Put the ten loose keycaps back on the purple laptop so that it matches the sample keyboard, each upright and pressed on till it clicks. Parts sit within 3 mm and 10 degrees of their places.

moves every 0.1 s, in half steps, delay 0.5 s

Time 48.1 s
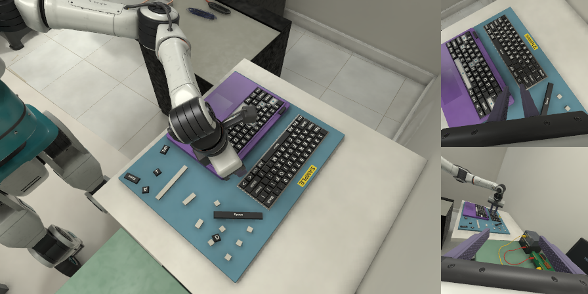C560 R399611241593519532536471411128e300655254 L509660327531594515543500410027e464607389

L502520477499520498500
L501512492
L502506499497502500500
L500502500
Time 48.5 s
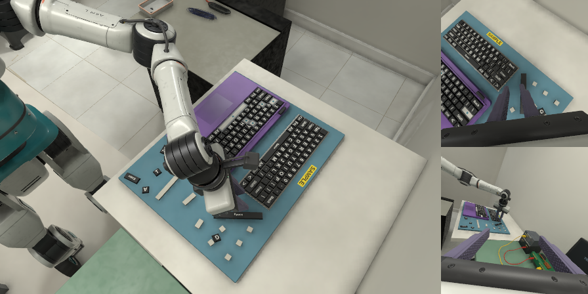C560 R399611241593519531536471411128e300655254 L510665308535593506515501401027e463608376

L500500500500500500500
hold
hold
L498504501500504500500
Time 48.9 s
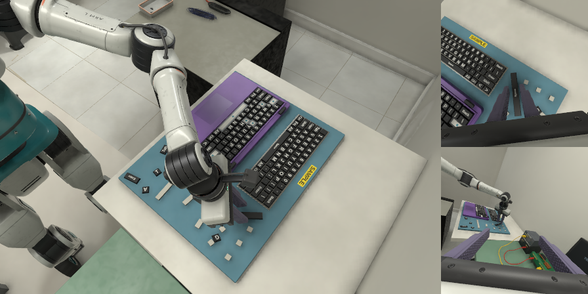C560 R399611241593519532536471411128e300655254 L511669304536593501503500400027e462609374

L497510500500506500500
L499512498
L500510500
L500506500
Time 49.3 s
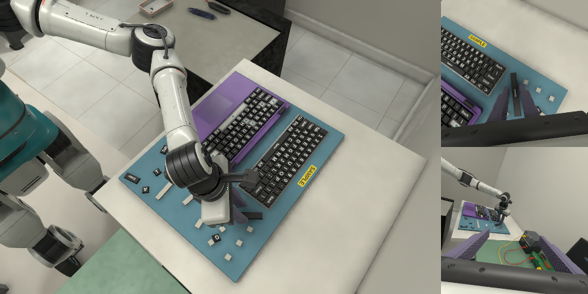C560 R399611241593519532536471411128e300655254 L511669304536593501503500400027e462609374

hold
hold
L500500500500500500487
hold
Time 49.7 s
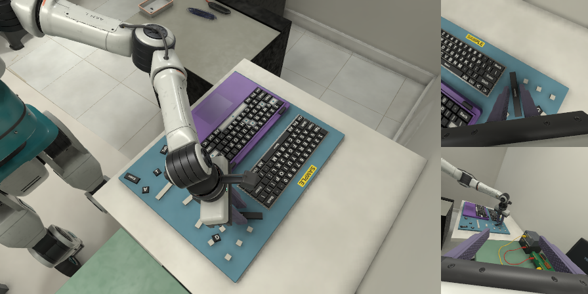C560 R399611241593519532536471411128e300655254 L510671304536593500500500400027e462610375

hold
hold
hold
hold
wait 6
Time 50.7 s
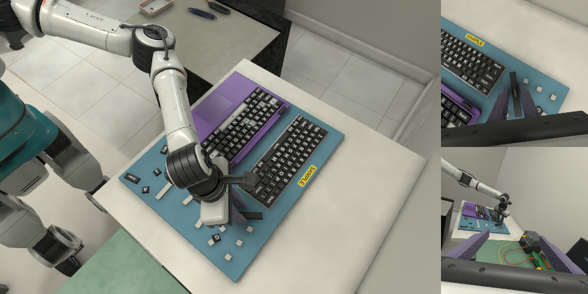C560 R399611241593519532536471411128e300655254 L510671304536593500500500400025e462610375

L500478500500502500500
L498454501500506500500
L500446506500516500500
L499454514500526500500
L500464524499532498500
L501474531499536498500
L500486537500538500500
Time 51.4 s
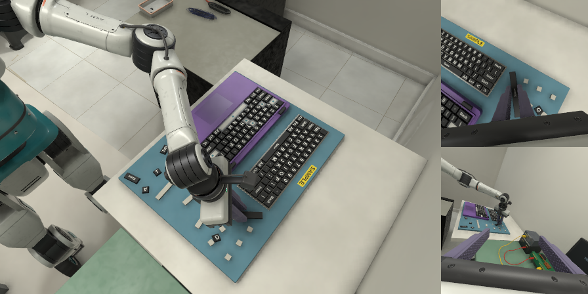C560 R399611241593519532536471411128e300655254 L510671304536593500500500400016e462610375

L497492539500538500500
L496496541500536500500
L497500542499536498500
L498502541499538498500
